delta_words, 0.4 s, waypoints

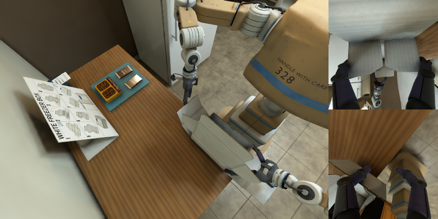R 67 667 391, -1 95 -31, 32 30 90, 60, tips 0 -38 146, 0 38 147. L 272 702 111, -55 62 56, -74 -5 -67, 126, tips 0 85 139, 0 -81 141. Base. Camera 1574, -7 89 45, 100 8 0

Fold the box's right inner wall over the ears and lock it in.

R right 2 up 5 near 6 ccw 4 tipleft 3 open 1t500499500i500499500 L right 0 tipaway 0t500468511i500557509 B500500500
